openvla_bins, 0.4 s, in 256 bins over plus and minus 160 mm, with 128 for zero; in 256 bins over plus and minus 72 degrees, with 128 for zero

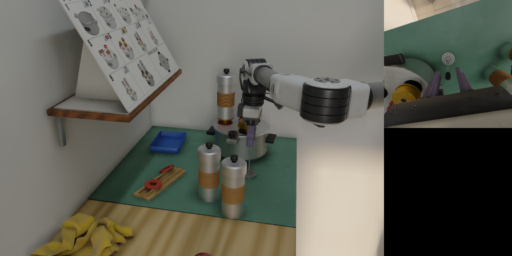R 185 36 1238, 0 92 39, -26 38 -89, 37. Base. Camera 633, -1 -92 -38

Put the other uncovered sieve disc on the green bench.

128 93 114 128 128 128 85 128 128 128
